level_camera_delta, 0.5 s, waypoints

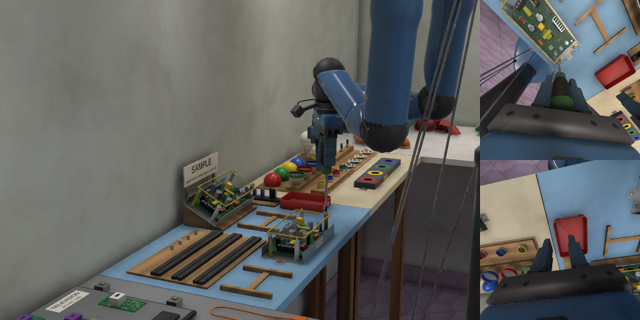R 239 525 2023, 0 100 0, -42 0 -91, 32. L 221 448 1787, 0 100 0, -20 0 98, 31. Base. Camera 650, 0 24 97, 100 1 0

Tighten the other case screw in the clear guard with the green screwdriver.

R500500500 L499500499500376500469 B500500500
